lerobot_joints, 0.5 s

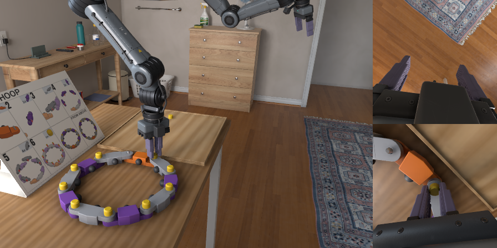R joints 9 69 -52 79 -46 -13 114, 288 -535 48, 0 0 -100, 48 88 0, 21. L joints 39 17 -14 83 16 -108 22, 639 354 386, 21 28 -94, 57 -81 -11, 94. Torso joints 629. Base. Camera 762 -1337 561, -37 84 -40, 91 41 2
{"right_j1.pos": 9.3, "right_j2.pos": 68.9, "right_j3.pos": -51.8, "right_j4.pos": 79.4, "right_j5.pos": -45.6, "right_j6.pos": -13.3, "right_j7.pos": 114.1, "right_grip.pos": 22, "left_j1.pos": 38.8, "left_j2.pos": 16.7, "left_j3.pos": -14.0, "left_j4.pos": 82.7, "left_j5.pos": 16.0, "left_j6.pos": -108.0, "left_j7.pos": 22.2, "left_grip.pos": 100, "t1.pos": 629.1, "forward.pos": 0.0, "left.pos": 0.0, "turn_left.pos": 0.0}

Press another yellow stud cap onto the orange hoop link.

{"right_j1.pos": 9.4, "right_j2.pos": 69.0, "right_j3.pos": -51.8, "right_j4.pos": 79.4, "right_j5.pos": -45.8, "right_j6.pos": -13.3, "right_j7.pos": 114.0, "right_grip.pos": 38, "left_j1.pos": 38.8, "left_j2.pos": 16.7, "left_j3.pos": -14.0, "left_j4.pos": 82.7, "left_j5.pos": 16.0, "left_j6.pos": -108.0, "left_j7.pos": 22.2, "left_grip.pos": 100, "t1.pos": 629.1, "forward.pos": -0.2, "left.pos": 0.1, "turn_left.pos": 0.0}
